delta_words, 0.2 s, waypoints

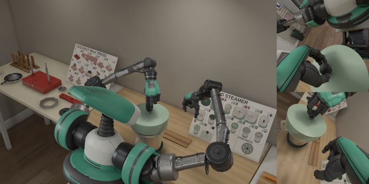R 241 921 1246, 1 100 -1, -61 1 80, 35, tips 15 12 125, 15 81 126, 6 44 74, -10 40 66, -21 39 60. L 40 935 1329, 0 100 -1, -6 1 100, 28, tips 15 -25 124, 24 -67 125, 7 -68 125, -10 -40 62, -21 -40 56. Base. Camera 1234, -1 54 84, 100 2 0

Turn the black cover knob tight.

R right 0 close 1t500500500i500500500m500500499r500500500l500500500 L left 1 near 2 close 15t501486497i499509498m500509497r500500498l501499499 B500500500
